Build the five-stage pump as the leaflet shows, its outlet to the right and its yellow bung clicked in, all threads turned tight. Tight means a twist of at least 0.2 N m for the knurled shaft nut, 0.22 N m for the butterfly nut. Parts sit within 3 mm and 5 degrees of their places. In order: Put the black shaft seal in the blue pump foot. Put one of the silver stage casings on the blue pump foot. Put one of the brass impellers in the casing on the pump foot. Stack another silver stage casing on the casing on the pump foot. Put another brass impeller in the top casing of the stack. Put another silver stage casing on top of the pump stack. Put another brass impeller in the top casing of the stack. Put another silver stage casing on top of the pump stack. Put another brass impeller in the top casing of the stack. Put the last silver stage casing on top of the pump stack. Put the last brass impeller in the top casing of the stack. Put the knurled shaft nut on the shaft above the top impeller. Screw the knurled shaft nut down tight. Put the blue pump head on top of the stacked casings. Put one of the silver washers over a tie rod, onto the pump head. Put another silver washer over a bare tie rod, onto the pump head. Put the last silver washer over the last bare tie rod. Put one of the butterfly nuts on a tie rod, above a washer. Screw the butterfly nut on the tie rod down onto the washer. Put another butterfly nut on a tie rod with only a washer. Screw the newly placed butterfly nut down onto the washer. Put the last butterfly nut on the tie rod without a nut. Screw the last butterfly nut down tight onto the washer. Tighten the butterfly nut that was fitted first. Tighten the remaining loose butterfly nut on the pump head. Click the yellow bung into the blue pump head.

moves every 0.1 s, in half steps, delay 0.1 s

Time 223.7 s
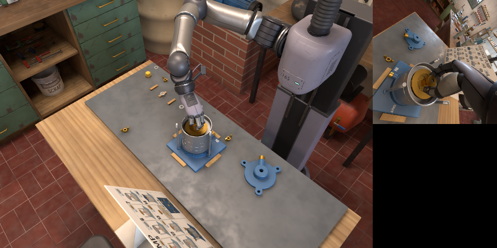C551 R503685397499600502550502413026t513520605i520558606m505559605r492534555e506635489

R504498496498354498500
R504498496498374498500
R504498496500416498500
hold
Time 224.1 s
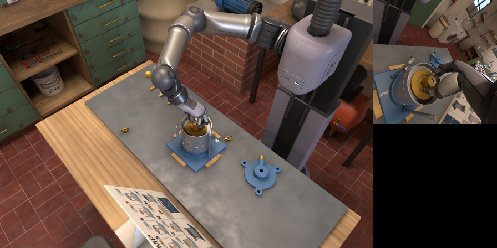C551 R503685397499600500595501470026t513520605i520558606m505559605r492534555e503638472

R504498500500484500500
R504498502
Rr500500501
hold
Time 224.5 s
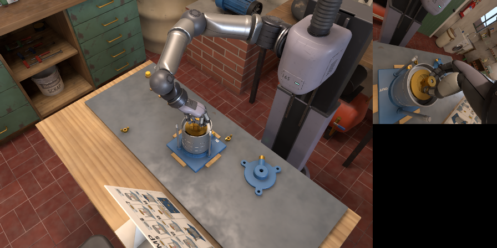C551 R503685397500600500598500481026t513520605i520558606m505559605r492534555e503638467

Rt500505500i500495500m500495500
hold
R502498500500502500500t500503499i500498499m500499499
Rt500507498i500497499m500499499r500500499
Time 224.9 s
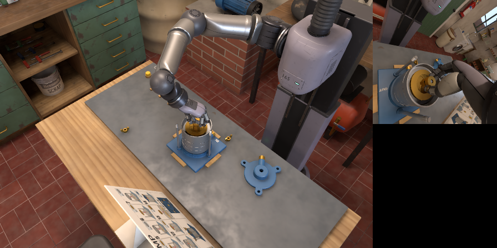C551 R503685396500600500598500481020t513523605i520556606m505555606r492534556e503638467

R502500500500522500500t501512496i499494498m500496498r500500497
R504498500500562502500t501515496i499492498m499494498e498502554
R504498500500602502500i499492498
R504498502500628502500t502514496i499491498m500494498r500500498
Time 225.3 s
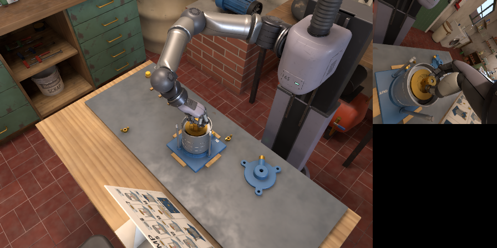C551 R503685397499600500594501465017t512525604i520555605m505554604r492534553e503638470

R504498500498638500500t502515495r500500498
R504498500498642500500t503515495i498490497m500494498r500500498e522484598
R506498500496640498500r500500498
R506498498496632498500e526462556
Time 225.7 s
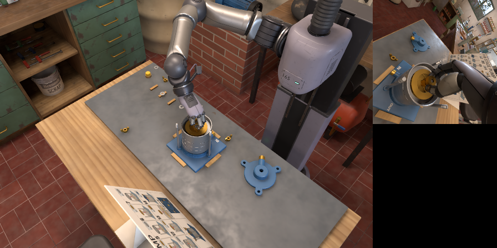C551 R503685397498600502545503411016t512526604i521555605m505555604r492534551e505636486

R506496498496626498500r500500498
R506496498496622500500
R506498498496620500500
R506498498498624502500t504515495r500501499
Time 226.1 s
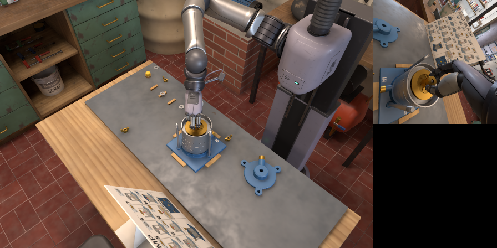C551 R504685397500600501478501403016t511525604i520555605m505554605r492534549e509629493

R504498498498632502500
R504496496498638502500e510440404
R502496496498644502500
R502496496498644504500t505515495m500493497r500501499
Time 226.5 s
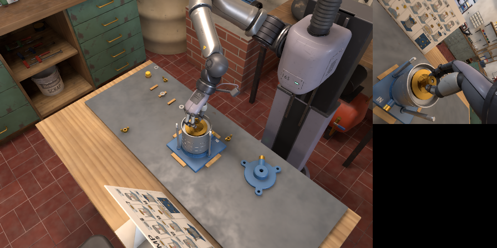C551 R504685397501600501420501440016t511526604i520555605m505555605r492535548e510619484

R502496496500646504500e522462366
R502496496500644504500
R502496496502644502500e522494378
R504496496502618502500
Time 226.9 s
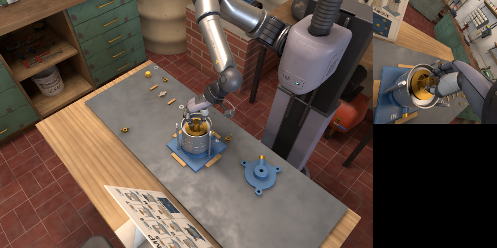C551 R504685397500600499401500514017t512525604i520554605m505554604r492536547e513613465

R504496496502576502500
hold
hold
hold
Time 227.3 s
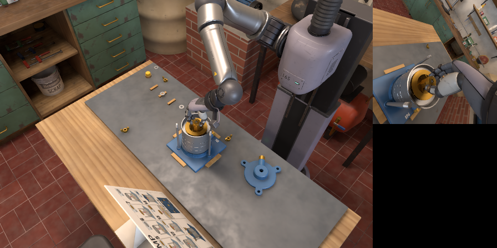C551 R504685397499600500415500553016t512525604i520554605m505554604r492536547e516613454

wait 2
Rt502507498i499496499m500497499
R504496498502492500500t500499500i500501500m500501500
R502496498502456498500t500498500i500502500m500502500e492498530
R502498498502414498500t500497500i500503500m500503500
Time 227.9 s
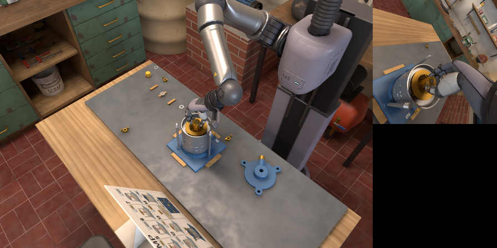C551 R504685397499600500415499553018t512524604i520555605m505555605r492536547e516613453

R504498500502380498500e478504594
R504500502500364500500
R506500502500358500500m500499500
R504498502500358500500m500499500r500499502e478544632
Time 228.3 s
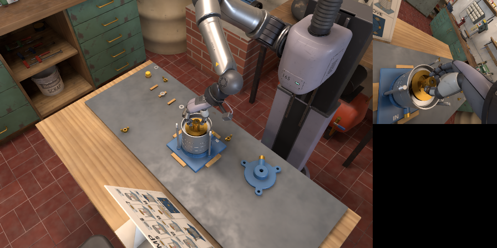C551 R504685396500600500400500493024t512521604i520558605m505557605r492536547e512614470

R504498500500356500500t501499500m500501500r500499504
R502498500500358502500r500498505
R502498500498364502500r500499504e492562592
R500498500498372502500r500500503
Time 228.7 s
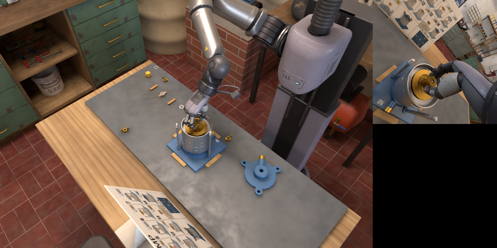C551 R504685397501600501427502432025t512521604i520558605m505558605r492534551e510620485

R500498498498376500500
R498496498498380500500e486554518
R498496498498378500500
R498498498498370500500
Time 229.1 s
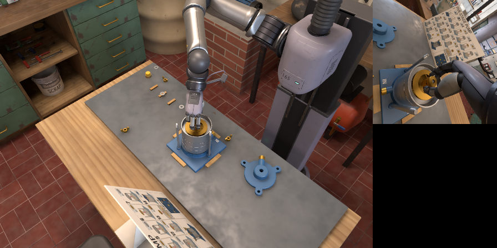C551 R504685397500600502495502400025t513520604i520558605m505558605r492534554e508630492

R500498498498362500500r500500501
R502498496498358498500m501500501e474532420
R504496494496356498500
R504496496498354496500
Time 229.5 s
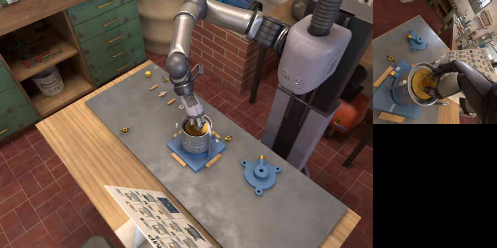C551 R503685397499600502563503422025t513520604i520558605m505559605r492534554e504635482

R504498496498368496500
R506498496498406496500r500500501
hold
hold
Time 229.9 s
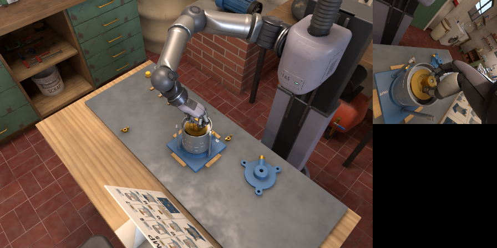C551 R503685396500600500596500473025t513520604i520558605m506559606r492534555e503636469

R502498502500494502500
hold
hold
Rt500504501i500495500m500495500
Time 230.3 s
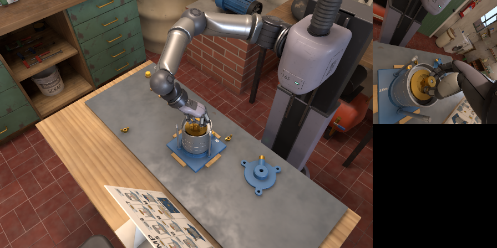C551 R503685396500600500598500481025t513520604i520558605m506559606r492534555e503636467

R502498500500502500500
Rt500504500
R502498500500510500500t500505499i499498499m499498499
R502500500500546502500t501511496i499495498m499495497r500500498
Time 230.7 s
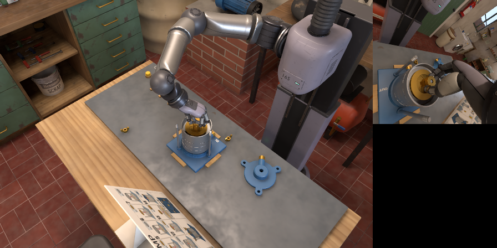C551 R503685396500600500598500481020t513522605i520555606m506555606r492534555e503636467

R502500502500588502500t501514496i499493498m499494497e500500578
R504498502500620502500t502512496r500500497
R504498502498636500500i499492498
R504498502498640500500t503513496i498491498m500493498r500500498
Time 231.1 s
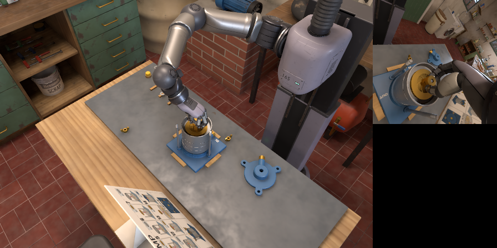C551 R503685397498600501580502440017t511525604i520555605m505554605r492534553e504635480

R506496500496642500500t503515496r500500498
R508496500496634500500t503515495i498490497m500492497r500500498e532450562
R508496498494626500500r500500498e540416530
R508496498494616500500r500500498e550388498
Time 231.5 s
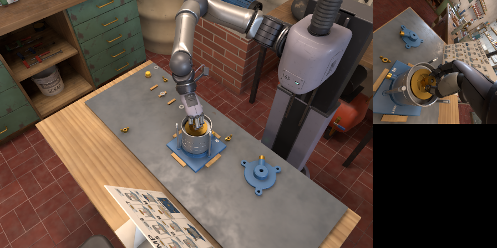C551 R503685397498600502517502401016t511525604i520555605m504553605r492534551e508628491

R506496500496612500500t504516495m501494498r500500498e552382474
R506496500498610500500
R506496500498616500500
R506496498498626502500t506517495m500493497r500501499e536428418
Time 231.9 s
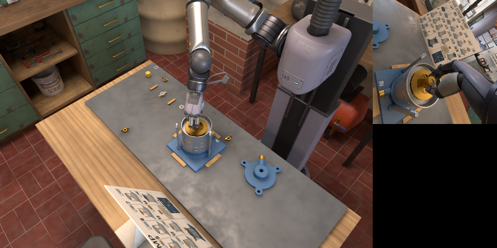C551 R503685397500600501464501407017t510524604i520554605m505554605r492534549e514615488

R504496498498636504500
R504496498498642504500
R504496496498644506500t506515496r500501499
R504496496500644504500e536478370
